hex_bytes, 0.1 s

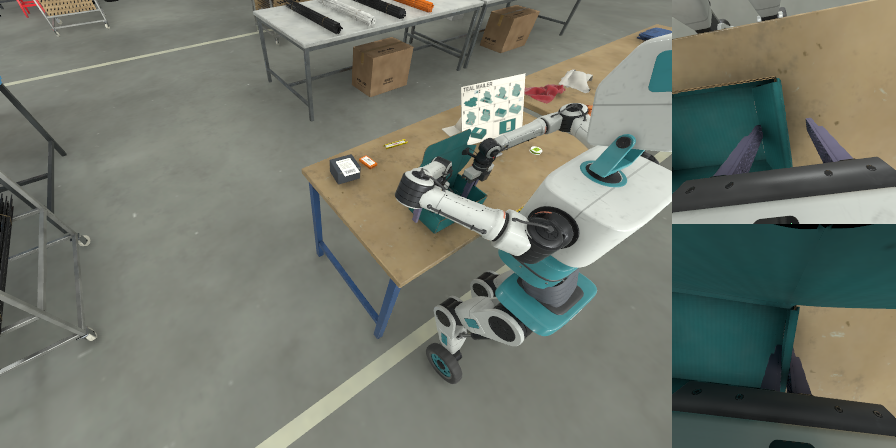R 594 926 919, 0 100 1, 86 -1 51, 9. L 365 903 778, 0 100 0, -85 1 -52, 80. Base. Camera 1721, -1 78 63, 100 1 0

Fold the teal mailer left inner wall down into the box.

800800800800800800FFF8008008008008008005F8800800800
